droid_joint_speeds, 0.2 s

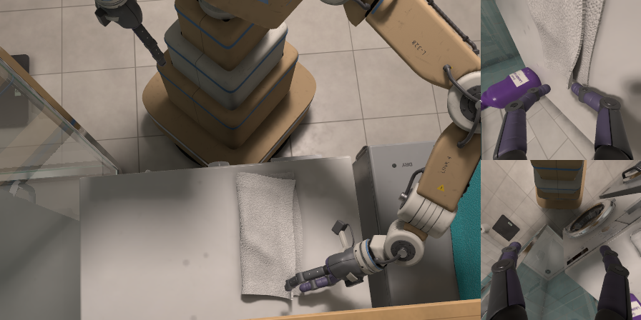R joints 122 -14 -92 90 -80 30 106, 283 26 1068, 0 0 -100, 0 100 0, 126, tips 0 -74 146, 0 74 147. L joints 24 88 -60 79 -3 30 54, 425 562 904, 72 -35 -60, -38 52 -76, 33, tips 0 25 146, 0 -25 146. Torso joints 523. Camera 495 472 1935, -18 -15 -97, -65 76 0

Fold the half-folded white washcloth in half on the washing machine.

[0.00, 0.00, 0.00, 0.00, 0.00, 0.00, 0.00, 0.00, 0.000, 0.000, 0.000, 0.000, 0.000, 0.000, 0.29, 0.34, 0.26, 0.55, -1.05, -0.63, -0.31, 0.74, 0.000, 0.000, 0.000, 0.000, 0.000, 0.000, 0.000]
